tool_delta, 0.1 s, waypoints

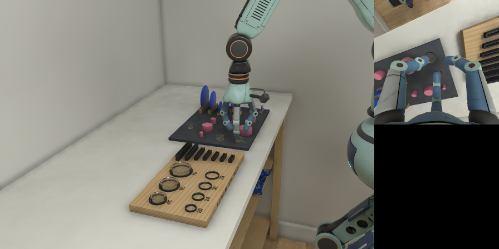R 139 442 1035, 0 100 0, -95 0 -31, 37, tips 0 -26 147, 22 13 146, -23 14 147. Base. Camera 504, -2 38 93, 100 4 0

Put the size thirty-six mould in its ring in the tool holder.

R490487513500500499499t500500500i501500500m500499500 B500500500
